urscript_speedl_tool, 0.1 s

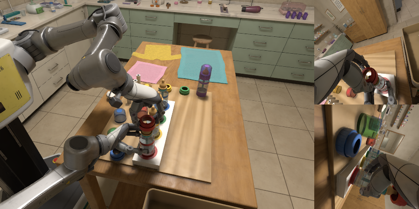R -28 560 448, 94 34 -4, 4 0 100, 47, tips 13 18 134, 24 81 135, 7 82 135, -11 81 131. L -21 441 446, 0 100 1, -91 0 -41, 47, tips 13 -17 134, 26 -81 135, 7 -80 135, -11 -47 60. Base. Camera 1499, 1 64 77, 100 -2 0

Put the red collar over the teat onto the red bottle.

speedl(in_tool([0.000, 0.003, 0.002, 0.00, 0.00, 0.00]), a=5) # right
rq_move(175) # right
set_thumb([0.000, 0.000, 0.000]) # right
set_index([0.000, 0.000, 0.000]) # right
set_middle([0.000, 0.000, 0.000]) # right
set_ring([0.000, 0.000, 0.000]) # right
speedl(in_tool([-0.004, -0.002, 0.010, 0.00, 0.00, 0.00]), a=5) # left
rq_move(177) # left
set_thumb([0.000, 0.000, 0.000]) # left
set_index([0.000, 0.000, 0.000]) # left
set_middle([0.000, 0.000, 0.000]) # left
set_ring([0.000, 0.000, 0.000]) # left
set_base([0.000, 0.000, 0.00])
